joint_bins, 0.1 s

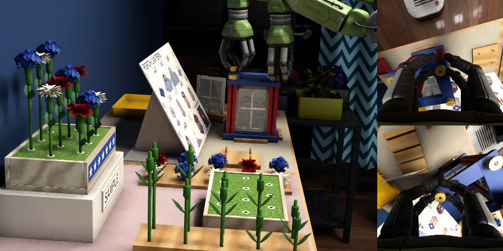R joints -14 34 52 9 136 120 7, 627 -73 202, -4 -6 -100, -83 56 0, 0, tips 19 -10 143, 18 6 142, -18 17 146, -18 -17 146. L joints -18 -3 66 50 110 159 22, 500 67 203, -6 2 -100, 28 96 0, 13, tips 18 15 146, 18 -14 146, -18 -18 147, -18 18 148. Torso joints 836. Base. Camera 620 1903 537, 8 -96 -26, -100 -9 3

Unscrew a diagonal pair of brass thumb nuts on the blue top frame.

128 130 121 131 131 122 89 0 128 128 128 128 128 128 128 128 128 128 128 128 128 128 127 127 140 118 182 27 128 128 128 128 128 128 128 128 128 128 127 127 133 128 128 128
